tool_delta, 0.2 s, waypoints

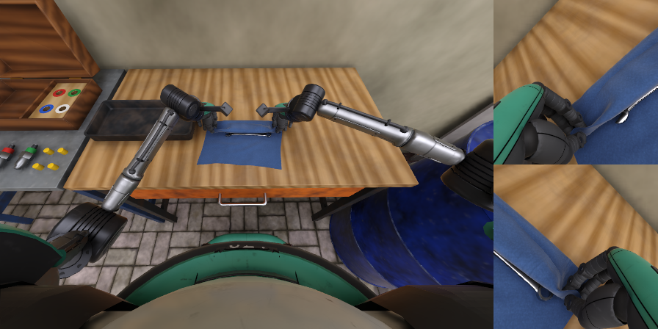R 114 463 396, 0 100 -4, -12 4 99, 0, tips 18 46 122, 25 56 126, 4 53 124, -12 49 122, -28 51 109. L -126 461 396, 0 100 -6, -12 -6 -99, 0, tips 16 -44 123, 22 -56 125, 4 -54 124, -12 -51 122, -27 -53 109. Base. Head 0 54. Camera 1284, 0 88 48, 100 0 0

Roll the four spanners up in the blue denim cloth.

R501492500499499499527t497478502i497513499m500515500r500518500l500518500 L501508501500500500528t499521502i499487500m500485501r500481501l499483500 B500499500 E500497
